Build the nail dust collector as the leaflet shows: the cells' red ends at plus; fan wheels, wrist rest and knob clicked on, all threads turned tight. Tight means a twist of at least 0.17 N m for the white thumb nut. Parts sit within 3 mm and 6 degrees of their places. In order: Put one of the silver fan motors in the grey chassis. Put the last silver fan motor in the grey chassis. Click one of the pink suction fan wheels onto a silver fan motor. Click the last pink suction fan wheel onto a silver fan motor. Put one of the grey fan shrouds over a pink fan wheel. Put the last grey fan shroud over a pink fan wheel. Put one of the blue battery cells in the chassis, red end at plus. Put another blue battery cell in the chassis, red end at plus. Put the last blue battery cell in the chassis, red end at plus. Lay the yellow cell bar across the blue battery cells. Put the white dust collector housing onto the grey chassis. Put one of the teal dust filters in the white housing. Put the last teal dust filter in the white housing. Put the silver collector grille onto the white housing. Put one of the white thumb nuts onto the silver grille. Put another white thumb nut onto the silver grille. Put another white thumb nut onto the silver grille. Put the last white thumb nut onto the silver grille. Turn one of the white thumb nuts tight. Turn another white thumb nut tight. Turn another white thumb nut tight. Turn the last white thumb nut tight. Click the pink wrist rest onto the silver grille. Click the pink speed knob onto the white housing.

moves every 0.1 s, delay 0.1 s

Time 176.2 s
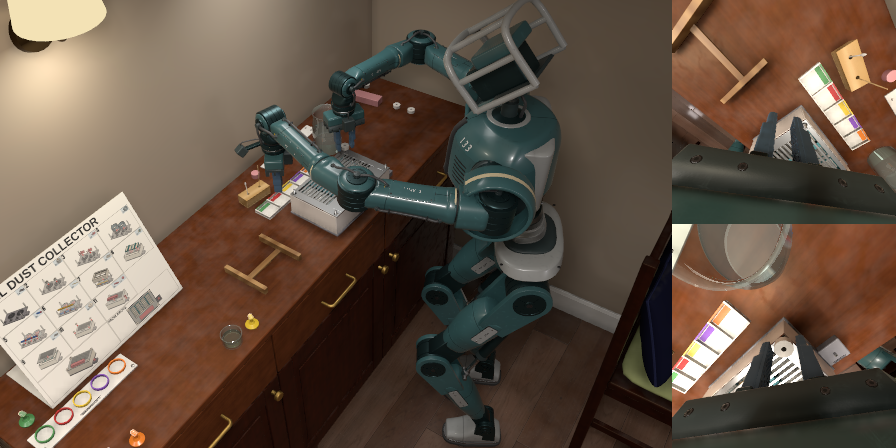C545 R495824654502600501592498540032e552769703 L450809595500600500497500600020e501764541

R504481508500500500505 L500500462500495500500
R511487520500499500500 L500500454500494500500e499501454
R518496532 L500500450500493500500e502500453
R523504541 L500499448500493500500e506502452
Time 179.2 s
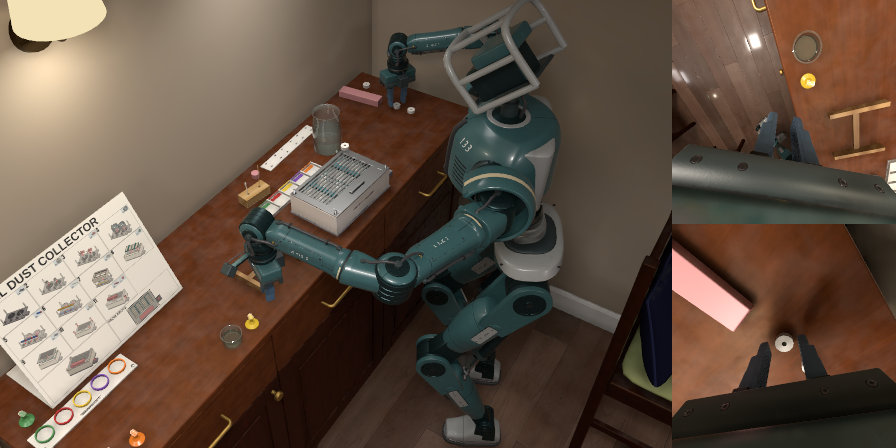C545 R538842733502600500589498545037e609771717 L449809503500600500456500590020e519768476

R500507500
R500504500
hold
hold
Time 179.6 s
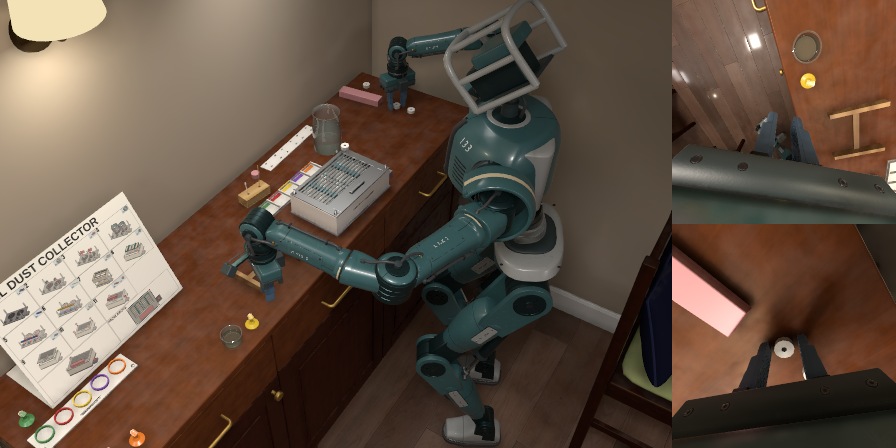C545 R538845733502600500589498545037e609771717 L449809503500600500456500590020e519768476

R500500500500500500463
hold
hold
hold
hold
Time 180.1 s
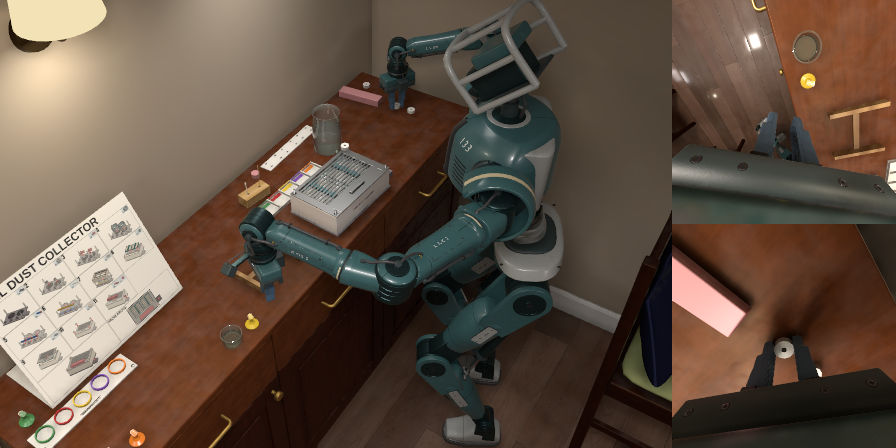C545 R538845733502600500589498545024e609771717 L449809503500600500456500590020e519768476

hold
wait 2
R500493500
R499485499
R499477496
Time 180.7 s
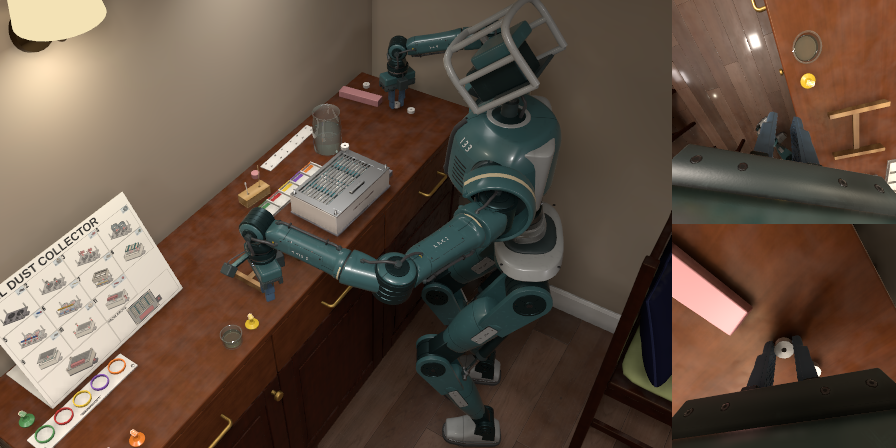C545 R538841733502600500589498545024e609770717 L449809503500600500456500590020e519768476

R497473491
R492474477500499500500
R487478462
R484483453500498500500
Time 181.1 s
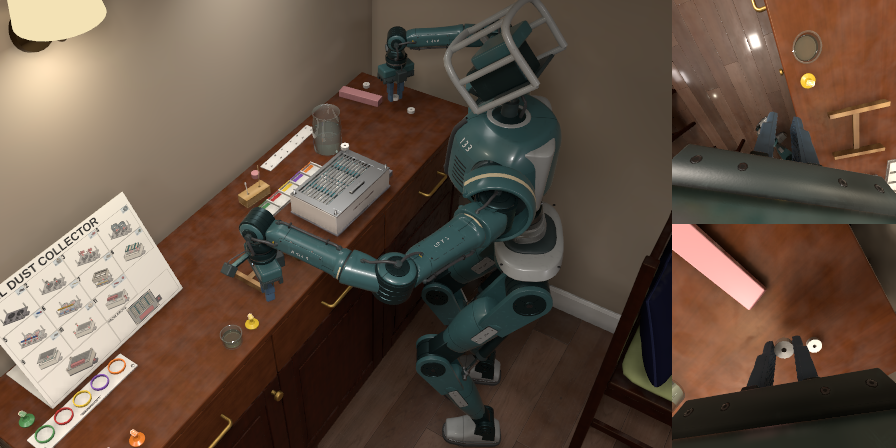C545 R535832726502600500589498546024e610770717 L450809503500600500456500590020e519768476

R483486450
R483490449499498499500
R483492448499498499500
R483493448500498500500
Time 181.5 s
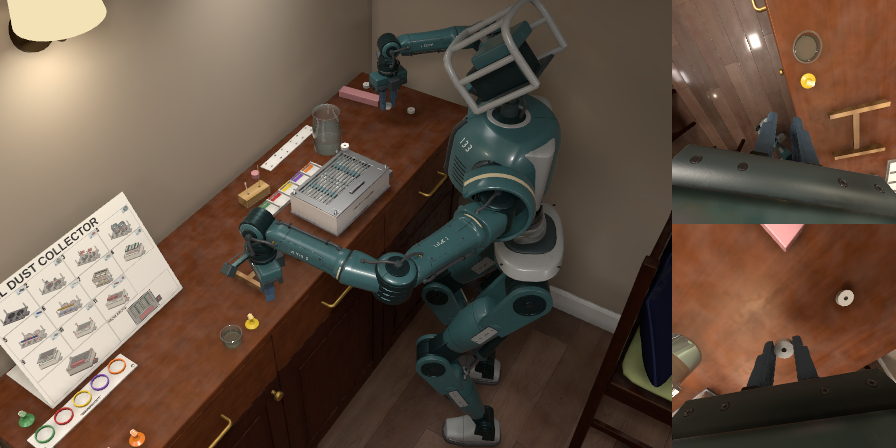C545 R528826704502600501587498548024e603770717 L450809503500600500456500590020e519768476

R483494448500498500500
R482496448499498500500
R482496447499497500500
R483497448
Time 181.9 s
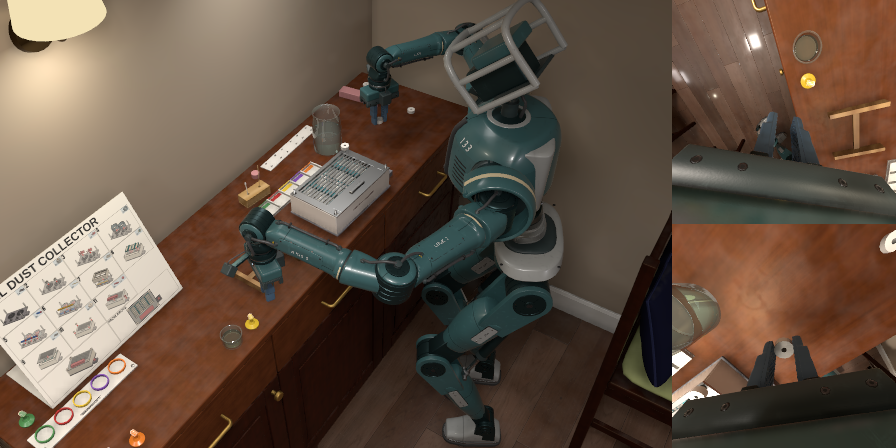C545 R521824681502600501586498551024e589772717 L449809503500600500456500590020e519768476

R483497448500498501500
R482497447500498500500
R482497447499498500500
R483498448499498500500
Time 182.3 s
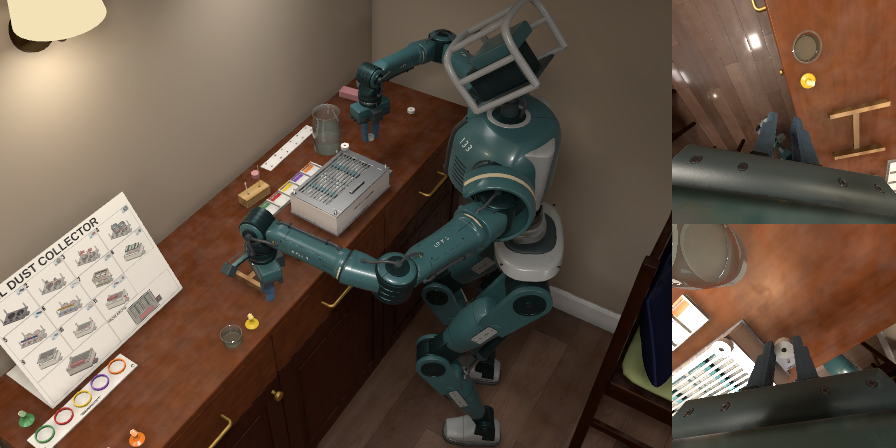C545 R512822656502600501584498554024e563775710 L449809503500600500456500590020e519768476

R483498448500498501500
R483498447500498501500
R482498447500498500500
R482498448499497500500
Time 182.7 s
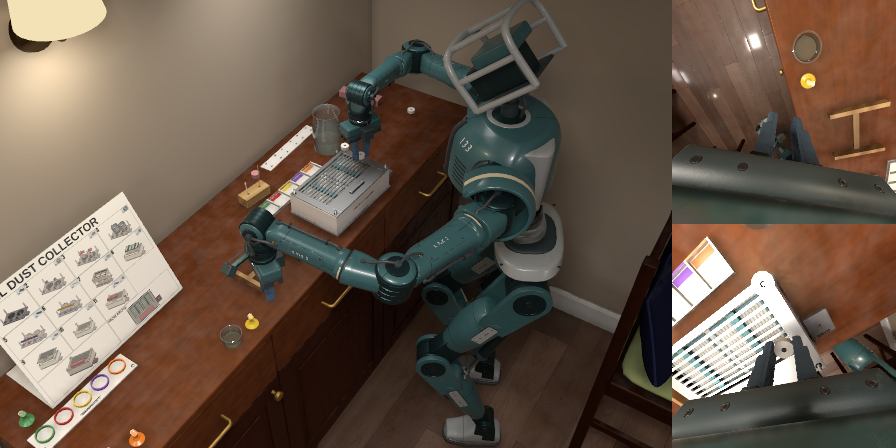C545 R506821636501600502583498556024e548776700 L449809503500600500456500590020e519768476

R483498449
R483498448500498501500
R483498447500498501500e472463457 Le500500501
R483498448500498500500
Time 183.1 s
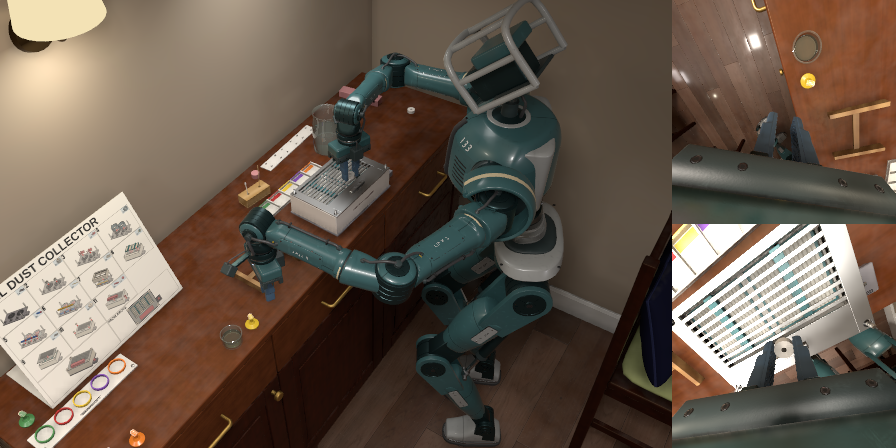C545 R498821613501600502581498559024e532776683 L449809503500600499456500590020e519768476

R482497449499498500500
R484499452499498500500
R486499457499498501500
R490500470
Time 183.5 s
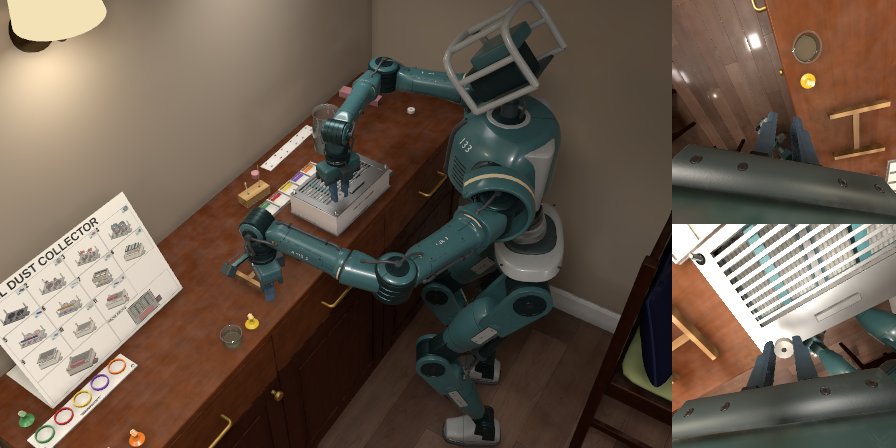C545 R491820592501600502579497561024e522767662 L449809503500600500456500590020e519768476

R494502484
R497502494
hold
hold
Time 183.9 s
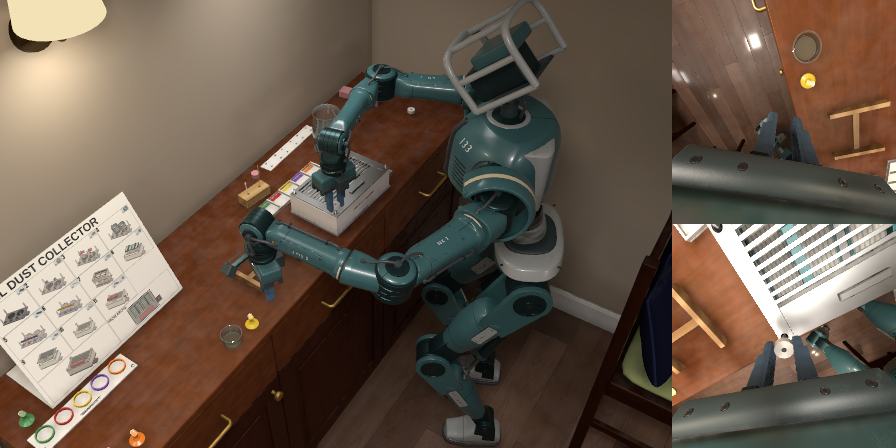C545 R489820585500600502579499562024e520767653 L449809503500600500456500590020e519768476

hold
R500502501500499500500
R500505501
R500506500
R500506500
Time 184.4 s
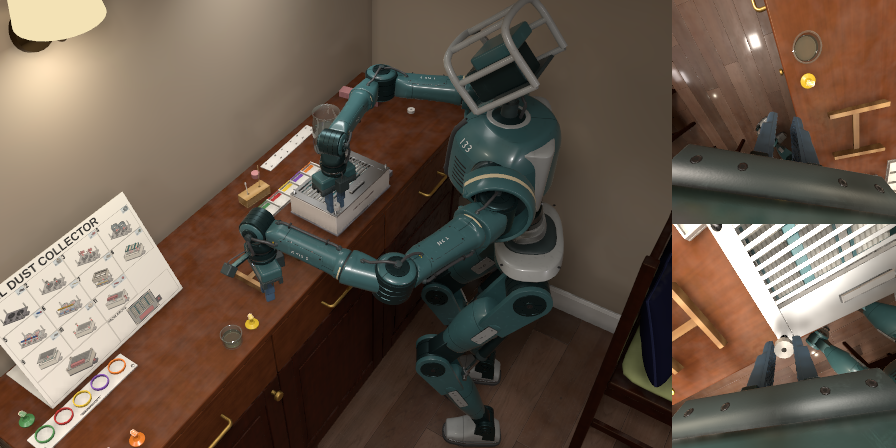C545 R489822585500600502578499563024e520768654 L449809503500600500456500590020e519768476

R500506500
R500506500
R500506500
R500505500
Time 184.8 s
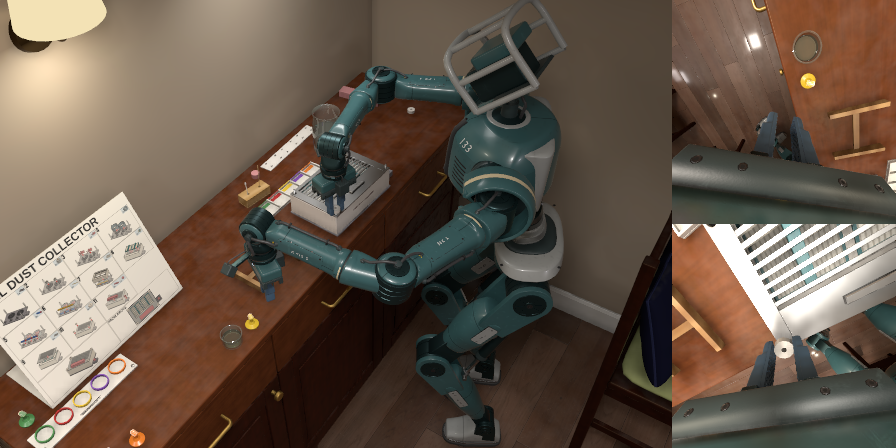C545 R489824585500600502578499562024e520769654 L449809503500600500456500590020e519768476

hold
hold
R500501500501500500510
R500501500500500500508
R500501500500500500500
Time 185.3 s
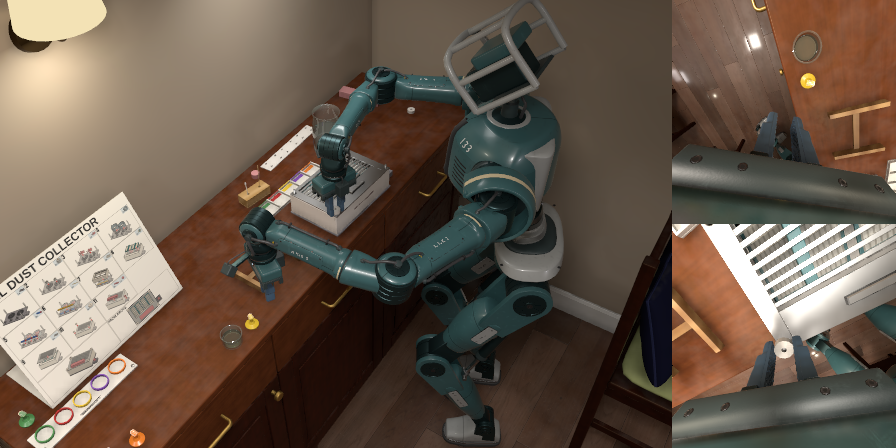C545 R489825585500600502578498562027e520769653 L450809503500600500456500590020e519768476

R500500500
hold
hold
R500493500
R500486501
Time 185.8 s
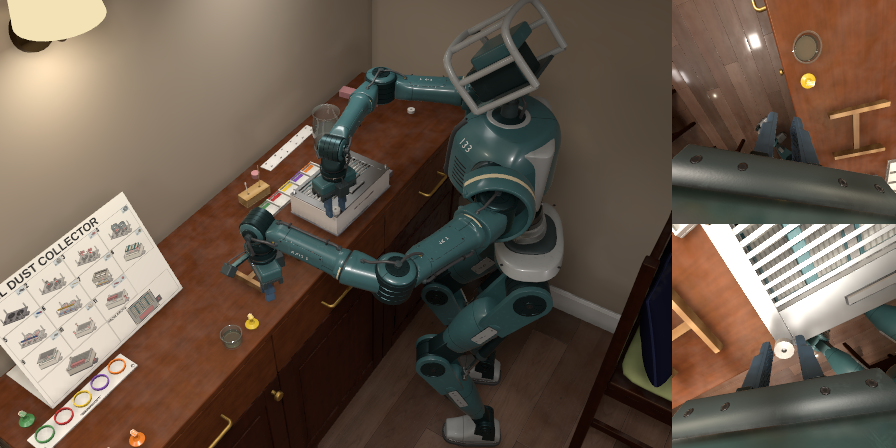C545 R489825585501600502578498562032e520769653 L449809503500600500456500590020e519768476

R501482505500502500500
R502482512500506499505
R504486527499513499500
R507492541498519499500
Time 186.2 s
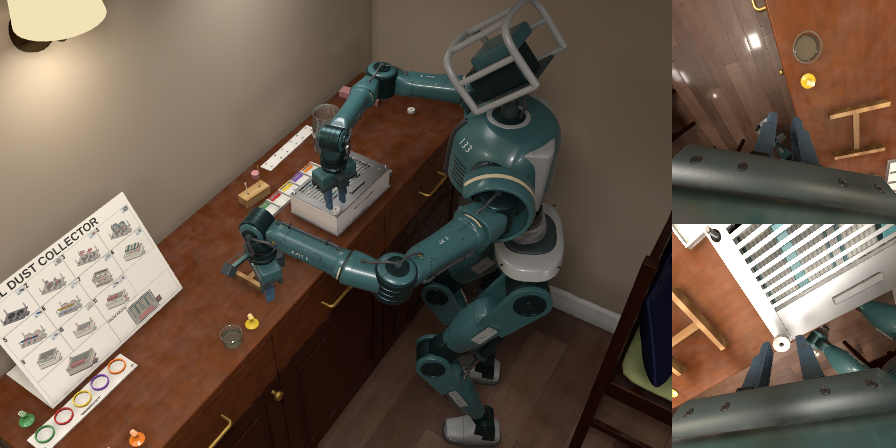C545 R490818588501600502581498559035e521766656 L449809502500600500456500590020e519768476

R509496550498522499500
R509499554498524499500
R509501555498525499500
R509502555499525499500
